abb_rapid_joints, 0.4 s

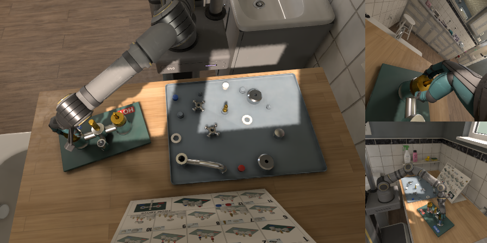R joints -3 59 -61 74 16 56 67, 451 -369 934, 0 0 -100, -35 -94 0, 35, tips 12 14 104, 21 61 106, 5 62 105. Torso joints 538. Base. Camera 747 -16 1600, -42 0 -91, 7 100 -3
MoveAbsJ [-2.7,58.7,-61.3,74.4,16.0,55.9,67.1], vmax, fine, tool0;
g_MoveTo 34.7;
Set_thumb [12.2,14.5,104.2];
Set_index [20.8,61.4,105.6];
Set_middle [5.3,62.1,105.5];
Set_torso [537.7];
Set_base [0.0,0.0,0.0];

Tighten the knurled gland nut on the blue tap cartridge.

MoveAbsJ [10.1,70.9,-62.4,45.6,20.2,87.1,93.6], vmax, fine, tool0;
g_MoveTo 37.4;
Set_thumb [12.2,13.4,104.2];
Set_index [20.6,63.4,105.5];
Set_middle [5.3,63.2,105.5];
Set_base [0.2,0.0,0.0];
